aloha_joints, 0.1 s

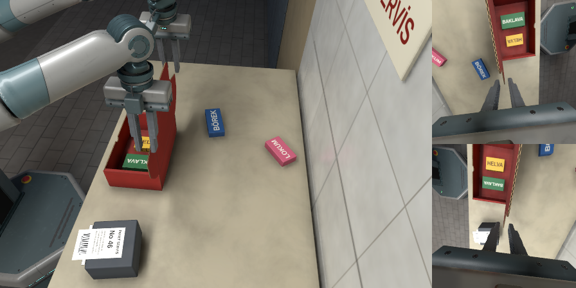R joints 115 14 -103 55 -71 103 -51, 732 -153 247, -1 -12 -99, 100 0 -1, 24. L joints 112 15 -95 55 102 -107 -51, 733 159 247, -1 12 -99, -100 1 1, 24. Torso joints 534. Base. Camera 934 -628 815, -5 66 -75, 100 9 1
[1.956, 0.263, -1.662, 0.966, 1.781, -1.870, -0.881, 0.18, 2.014, 0.240, -1.805, 0.956, -1.244, 1.805, -0.888, 0.19, 0.534, 0.000, 0.000, 0.000]

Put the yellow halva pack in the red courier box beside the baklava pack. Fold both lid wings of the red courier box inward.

[1.912, 0.292, -1.662, 1.037, 1.763, -1.829, -0.832, 0.18, 1.979, 0.271, -1.810, 1.038, -1.263, 1.750, -0.847, 0.19, 0.534, 0.000, 0.000, 0.000]
